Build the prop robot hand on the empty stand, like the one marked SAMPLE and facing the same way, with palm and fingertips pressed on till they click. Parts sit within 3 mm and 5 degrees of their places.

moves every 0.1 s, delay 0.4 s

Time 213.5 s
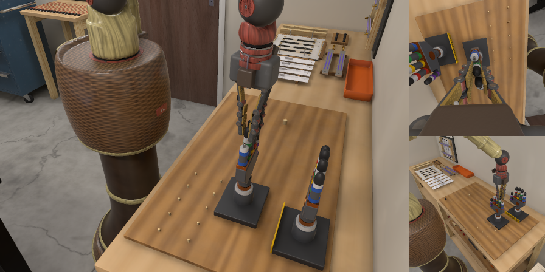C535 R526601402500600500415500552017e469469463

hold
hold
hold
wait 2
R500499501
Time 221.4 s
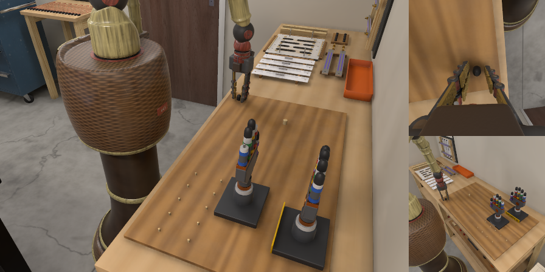C535 R536662556500600500415500553034e500496542

hold
hold
hold
R498488497
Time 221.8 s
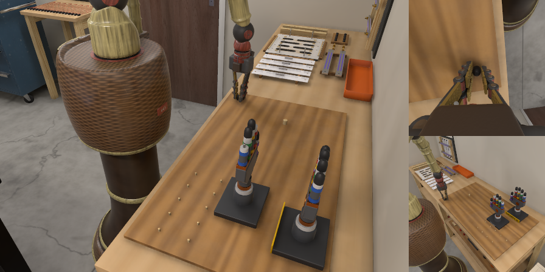C535 R536662556500600500415500553018e500496542

R498476492
R498464481
R497461468500498500500
R497460459500497500500
R497462455500497501500
R497464453499497501500
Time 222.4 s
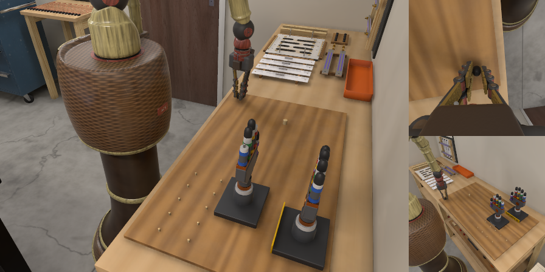C535 R536658555500600500415500553018e498493540

R497465452499496500500
R497466451499496500500
R496466450499496501500
R496468449499495501500
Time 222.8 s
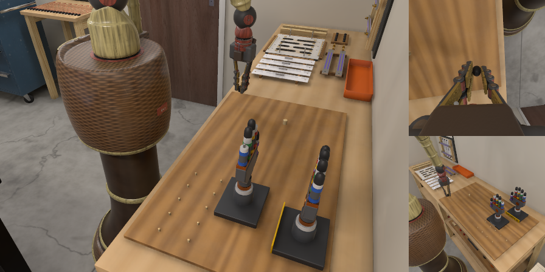C535 R535643540501600501413500550018e491480528

R496469449499495500500
R496471448499495500500
R496471447498495501500
R497472446498495501500
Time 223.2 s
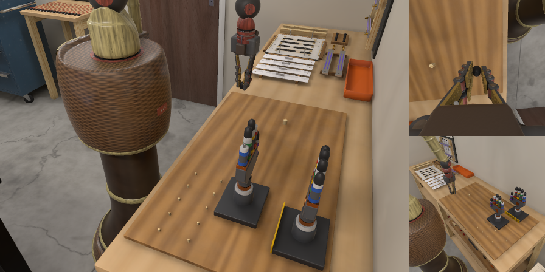C535 R535629520501600501411500545018e482470516

R497473446499495501500
R497475445499495500500
R496476445499495500500
R496477444499495500500
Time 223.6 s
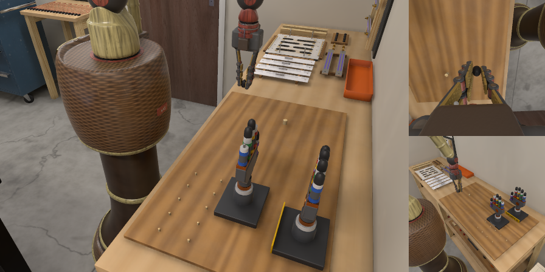C535 R534618499501600501408500539018e474463506

R496478444499495501500
R496480443499495501500
R497482442499495500500
R497483442499496500500
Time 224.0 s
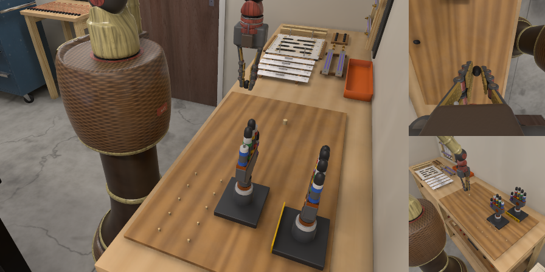C535 R533608477501600501405501532018e468459497

R496485441499496500500
R496488441499496500500
R496491442499496500500
R496494446
